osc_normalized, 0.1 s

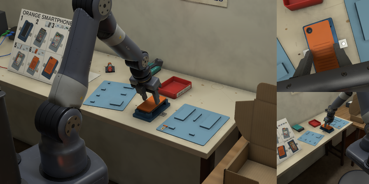R 537 85 58, 37 8 -93, 19 -98 0, 48. Camera -561 -1029 963, 59 64 -49, 72 -69 -4

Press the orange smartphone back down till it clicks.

[0.021, 0.002, -0.002, 0.000, 0.000, 0.000, 0.37]
